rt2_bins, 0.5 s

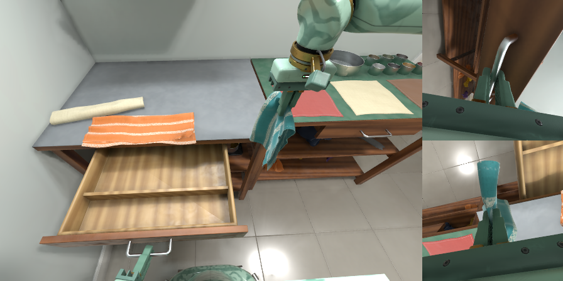R 488 -204 990, -1 0 -100, 0 100 0, 3. L 231 173 697, 87 -18 -45, 46 0 89, 10. Base. Head -3 52. Camera 181 -4 1273, 61 -3 -79, -5 -100 0

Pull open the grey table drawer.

0 128 128 128 128 128 128 255 117 128 128 128 128 128 238 128 128 128 128 128
